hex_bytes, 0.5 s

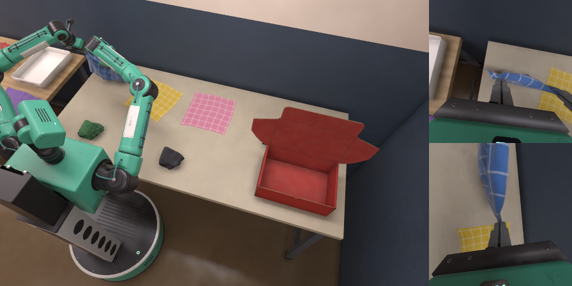R -538 1008 1164, 13 90 42, 27 -44 86, 2. L -715 968 1224, 13 90 42, 95 0 -30, 2. Base. Camera 2019, 1 84 54, 100 -1 0

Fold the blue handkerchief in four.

7F94888DD94C7F7804F8247D7F98E47F96B27FDF4D800800800
